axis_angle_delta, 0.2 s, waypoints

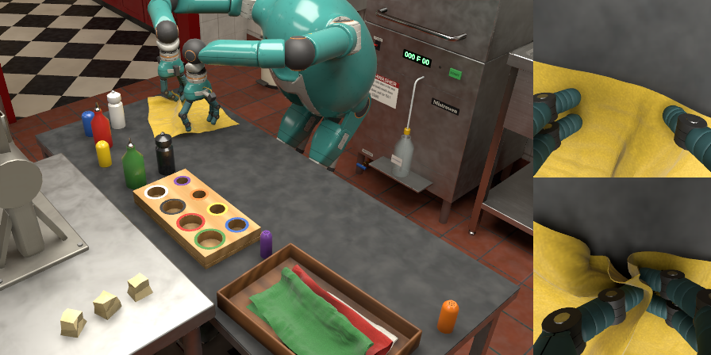R 538 -106 17, 0 0 -100, -100 3 0, 0, tips 0 8 141, 12 19 146, -12 23 145. L 573 101 29, 0 0 -100, 100 -3 0, 66, tips 0 42 145, 12 -41 147, -12 -41 146. Base. Camera 1412 1410 902, -53 -62 -57, -76 64 0

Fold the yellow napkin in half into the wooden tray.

right position: 0.0 0.0 0.1; rotation: 0.44 -0.88 -0.15 0.1; thumb: 0.0 1.7 -1.3; index: 0.0 -2.4 -1.0; middle: 0.0 -1.3 -0.4
left position: 0.0 0.0 0.0; gripper: 6.6; thumb: 0.0 0.0 0.0; index: 0.0 0.0 0.0; middle: 0.0 0.0 0.0
base: 0.0 0.0 0.0
